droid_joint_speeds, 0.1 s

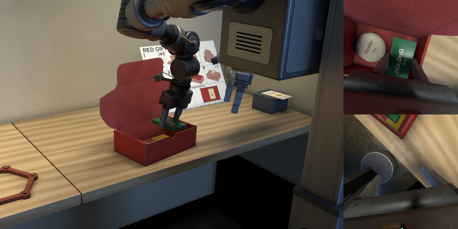R joints 86 26 -115 125 -61 -24 -54, 392 -148 167, 8 14 -99, 84 -54 0, 110. L joints 74 -4 -111 74 -67 -27 -2, 531 4 90, 29 5 -96, 16 -99 0, 57. Torso joints 847. Base. Camera -533 815 590, 75 -58 -33, -60 -80 4

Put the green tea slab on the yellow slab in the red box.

[0.00, 0.00, 0.00, 0.00, 0.00, 0.00, 0.00, 0.00, -0.22, -0.06, -0.13, -0.31, 0.27, -0.03, -0.23, 0.53, 0.001, 0.000, 0.000, 0.00]
